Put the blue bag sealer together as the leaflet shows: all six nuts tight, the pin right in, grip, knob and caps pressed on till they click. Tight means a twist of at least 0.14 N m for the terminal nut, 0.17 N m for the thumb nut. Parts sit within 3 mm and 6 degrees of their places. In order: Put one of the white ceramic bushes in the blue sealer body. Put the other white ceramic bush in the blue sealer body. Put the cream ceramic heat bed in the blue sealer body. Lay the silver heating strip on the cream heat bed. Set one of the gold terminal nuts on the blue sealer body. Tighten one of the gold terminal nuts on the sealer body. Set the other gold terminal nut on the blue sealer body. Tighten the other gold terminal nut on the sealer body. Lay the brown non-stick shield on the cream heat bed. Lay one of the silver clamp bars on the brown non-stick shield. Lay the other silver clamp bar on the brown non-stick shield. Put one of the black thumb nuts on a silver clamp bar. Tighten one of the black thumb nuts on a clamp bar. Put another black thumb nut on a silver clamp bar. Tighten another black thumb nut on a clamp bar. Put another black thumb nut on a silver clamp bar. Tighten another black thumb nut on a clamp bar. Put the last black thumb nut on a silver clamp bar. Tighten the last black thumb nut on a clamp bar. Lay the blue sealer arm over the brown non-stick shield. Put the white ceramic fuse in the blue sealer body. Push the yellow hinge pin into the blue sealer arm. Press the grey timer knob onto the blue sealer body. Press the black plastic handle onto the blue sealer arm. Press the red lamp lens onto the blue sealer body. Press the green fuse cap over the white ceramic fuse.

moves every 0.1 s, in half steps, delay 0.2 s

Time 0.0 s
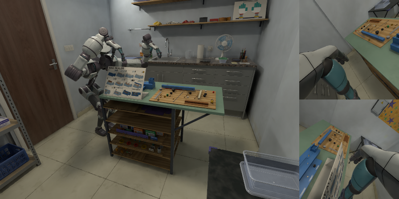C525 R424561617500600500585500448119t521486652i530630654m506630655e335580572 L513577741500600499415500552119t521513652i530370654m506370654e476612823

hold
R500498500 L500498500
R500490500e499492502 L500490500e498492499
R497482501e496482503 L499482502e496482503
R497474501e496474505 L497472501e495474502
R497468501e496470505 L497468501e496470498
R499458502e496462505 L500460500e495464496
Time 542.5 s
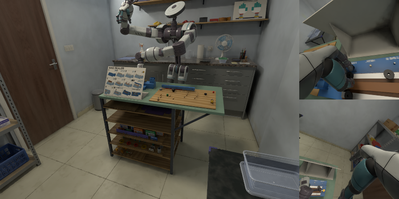C525 R440480680500600500438500422119t521486652i530630654m506630655e422494788 L469624654498599511482489598024t521464653i534420654m509419654e570545631

hold
L500500500t500498500m500501500
Lt500495500i500504500m500505500
Lt500495500i500506500
Lt500495500i500506500m500505500
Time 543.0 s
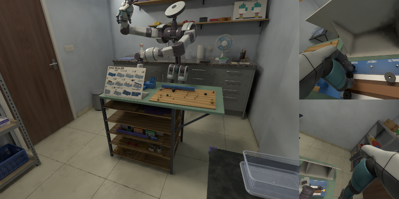C525 R440480680500600500438500422119t521486652i530630654m506630655e421494788 L469625654498599510479490597023t521463653i534420655m509420654e568546633

Lt500501500m500499500
Lt501489497i499506498m500505498
Lt503477492i498511496m500511495
Lt503475491i498511495m500512495
L500500500500502500500t502479493i498510496m499510496
L500502500500510500500
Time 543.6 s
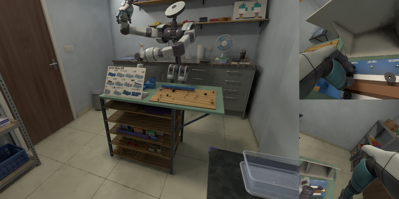C525 R440480680500600500438500422119t521486652i530630654m506630655e421494788 L469625654498599510479490597015t521460653i534425655m509424654e568546633

L500502500500522500500
L501502498500540500500e522476482
L500502500500556500500t502477492i498512496m500511495
L500500500500572500500t503474490i498514495m500512494
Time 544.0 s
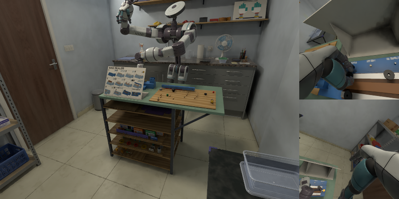C525 R440480680500600500438500422119t521486652i530630654m506630655e421494788 L469625654499599510487490599014t522459653i534425654m508424654e569545632

L501500498502580501500t503471489i497515495m500513494e555468469
L500502500502576501500
L500502500502562501500
L500502500502536501500e526486488
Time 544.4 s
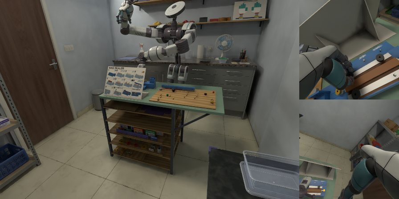C525 R440480680500600500438500422119t521486652i530630654m506630655e421494788 L469625654505599509536490593013t523458653i534425654m509425654e577538626

hold
hold
hold
hold
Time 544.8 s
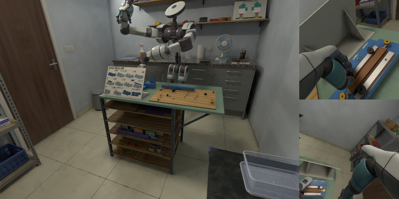C525 R440480680500600500438500422119t521486652i530630654m506630655e421494788 L469624654507599508561489578013t523458653i534425655m509425654e583535624

hold
L500502500500518500500t501472489
L500502500500540500500
L498502499500556500500e529480487
L498500499502564501500
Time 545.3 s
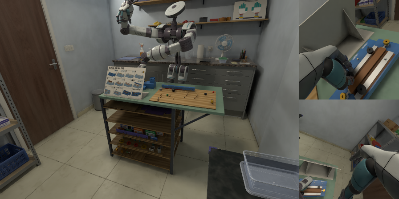C525 R440480680500600500438500422119t521486652i530630654m506630655e421494788 L469624654508599508565489575013t523458653i534425655m509425654e584535623

L498500499502566501500e526472488
L498502499502564501500
L500502500501556503500
L500502500501546503500
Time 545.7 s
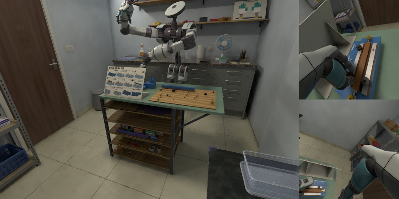C525 R440480680500600500438500422119t521486652i530630654m506630655e421494788 L469624654511599504591489540013t522458653i534425655m509425654e589530621

L498502499502528501500e501484498
hold
hold
hold
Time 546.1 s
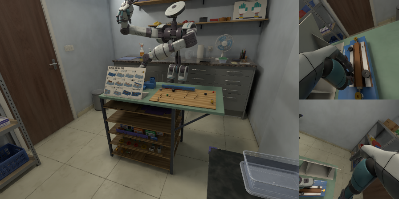C525 R440480680500600500438500422119t521486652i530630654m506630655e421494788 L470624654511599500599489508013t522458653i534425655m509425654e590525620

L498500499500486500500t500485495i499508497m500507497
L498498499500468500500t501500500i500501500m500501500
L498498499499450502500t500501500i500499500m500499500
L498498499499434502500e488524507
